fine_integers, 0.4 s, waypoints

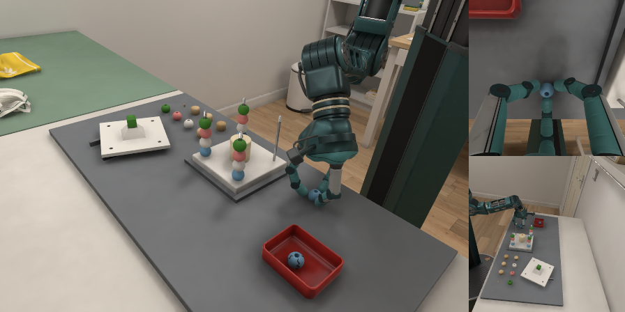R 260 356 35, 0 0 -100, 22 -98 0, 27, tips 0 -22 151, 19 11 151, -19 11 151. Base. Camera 425 835 429, -1 -83 -56, -100 -2 5
25961,35576,3471,31178,3454,15,2701,0,-2168,15131,1908,1101,15119,-1879,1085,15111,0,0,0

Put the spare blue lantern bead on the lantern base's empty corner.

25938,35566,3333,31264,3325,61,770,0,-1666,15142,1487,861,15122,-1351,790,15142,42,-1,4
